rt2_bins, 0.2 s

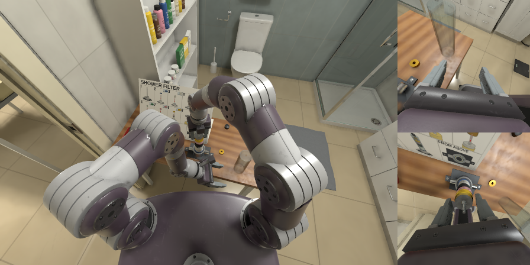R 426 -1 180, 0 0 -100, 19 -98 0, 54. L 256 -101 109, 5 -79 -62, -100 -6 -1, 78. Base. Head 0 56. Camera 13 0 817, 56 0 -83, 0 -100 0

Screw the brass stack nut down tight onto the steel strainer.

0 128 127 135 128 128 128 109 128 128 128 128 128 128 44 128 128 128 128 128
